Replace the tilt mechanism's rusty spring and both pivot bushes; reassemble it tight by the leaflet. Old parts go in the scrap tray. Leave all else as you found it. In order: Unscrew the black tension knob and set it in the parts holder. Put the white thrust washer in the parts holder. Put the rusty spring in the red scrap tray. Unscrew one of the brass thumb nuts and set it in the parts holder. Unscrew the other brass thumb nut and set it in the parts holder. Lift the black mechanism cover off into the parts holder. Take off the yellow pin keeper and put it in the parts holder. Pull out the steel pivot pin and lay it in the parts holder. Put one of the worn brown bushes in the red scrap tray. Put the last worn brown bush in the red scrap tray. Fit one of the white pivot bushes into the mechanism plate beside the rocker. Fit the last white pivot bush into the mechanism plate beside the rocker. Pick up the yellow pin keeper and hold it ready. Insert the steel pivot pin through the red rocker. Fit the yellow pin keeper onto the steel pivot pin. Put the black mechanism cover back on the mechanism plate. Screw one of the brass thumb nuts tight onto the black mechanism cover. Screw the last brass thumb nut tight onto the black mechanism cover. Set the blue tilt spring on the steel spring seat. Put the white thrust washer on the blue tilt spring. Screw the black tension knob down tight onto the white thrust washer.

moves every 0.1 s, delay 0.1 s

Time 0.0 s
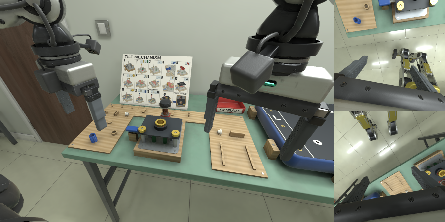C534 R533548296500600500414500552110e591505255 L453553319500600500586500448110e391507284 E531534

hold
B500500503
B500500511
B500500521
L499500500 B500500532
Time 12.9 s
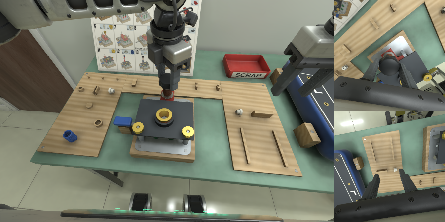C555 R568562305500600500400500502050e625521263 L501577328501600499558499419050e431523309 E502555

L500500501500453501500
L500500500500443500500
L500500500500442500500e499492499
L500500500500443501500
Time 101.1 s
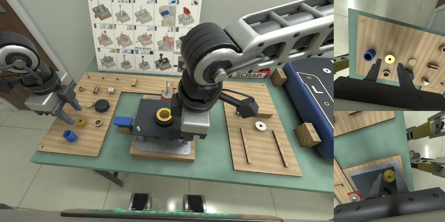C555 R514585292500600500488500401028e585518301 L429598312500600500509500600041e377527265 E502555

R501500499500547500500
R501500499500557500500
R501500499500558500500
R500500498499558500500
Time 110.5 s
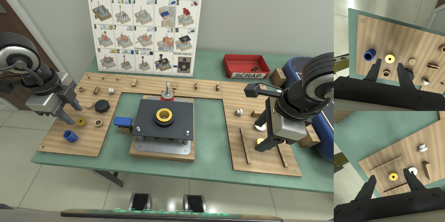C555 R560593296500600500529500596072e624526265 L429598312500600500509500600041e377527265 E502555

R444471507500495500500
R442473507500494500500
R441475508500494500500
R440479508500494501500
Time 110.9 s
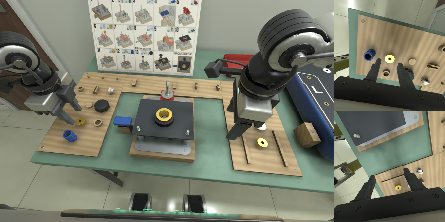C555 R535581299501600500521499598072e606517288 L429598312500600500509500600041e377527265 E502555

R439485508500494501500e444486537
R439492508500494501500e440491532
R440498508500494500500e442496526
R451507506500495500500e451502518
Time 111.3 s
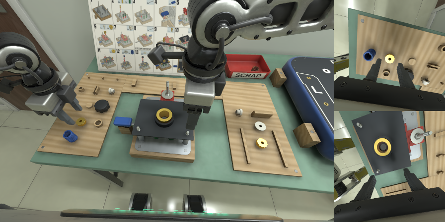C555 R509577302501600500513500599072e581513302 L429598313500600500509500600041e377527265 E502555

R464515505500496501500
R480520503
R491520501
R498515501
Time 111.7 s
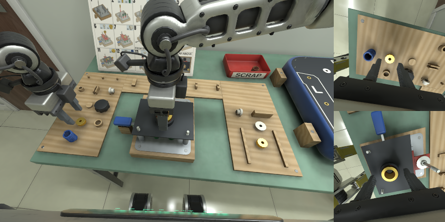C555 R499584303500600500509500600072e570517305 L429598312500600500509500600041e377527265 E502555

R500509501
R500504500
R500501500500500500460
R500500500500500500460
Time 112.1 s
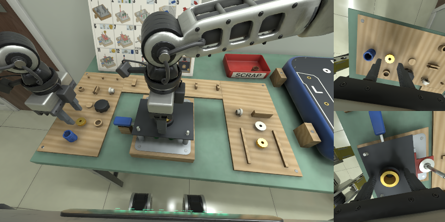C555 R499587303500600500509500600060e570518306 L429598313501600500509500600041e377527265 E502555

R501500500500500500460
R501500500500500500490
R500500500500500500490
R500500500500500500490
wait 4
R500497500
R500492500
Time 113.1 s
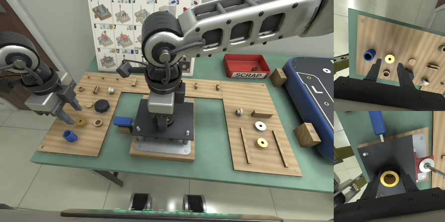C555 R499587303500600500509500600053e570518306 L429598312500600500509500600041e377527265 E502555

R500483500
R502476501
R510470505
R519468510 L501499500500500500495
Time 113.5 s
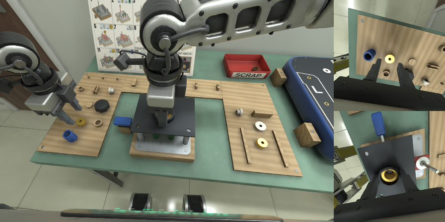C555 R500579304500600500509500600053e573514304 L429598312501600500509500600041e377527265 E502555

R533473516 L508497501
R545481522 L517493501
R553494527 L531487502
R556506528 L544482503e521488535
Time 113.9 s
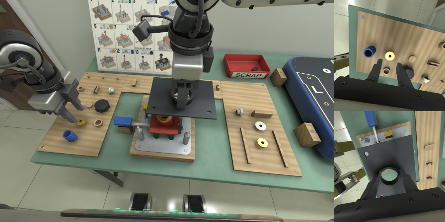C555 R515568312500600500509500600053e589512298 L434596313501600500509500600036e380526271 E502555

R556516528 L553480504
R555521528e535513479 L558480504
R555525528e529513480 L561482504
R554527528e525514481 L562485504
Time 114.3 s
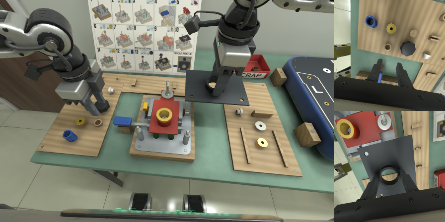C555 R539576324500600500509500600053e604518289 L457588314500600500509500600036e394520289 E502555

R554528527 L558489503
R554527527 L550493503
R553527527 L536498502
R551528526 L523501501
